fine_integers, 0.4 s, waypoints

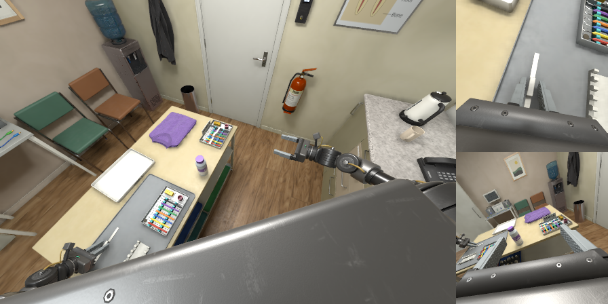R 478 -378 298, 69 71 -16, 70 -70 -15, 110. L 313 549 29, 51 -35 -78, -57 -82 0, 25. Base. Camera 119 -19 882, 54 -15 -83, -26 -96 0
47848,-37751,29778,-19130,-6500,-15361,11000,31338,54897,2858,26701,-8297,9271,2451,0,0,0

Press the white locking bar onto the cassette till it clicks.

47849,-37765,29780,-19129,-6501,-15365,11000,31369,54994,2347,26718,-8296,9288,2451,-1,2,1
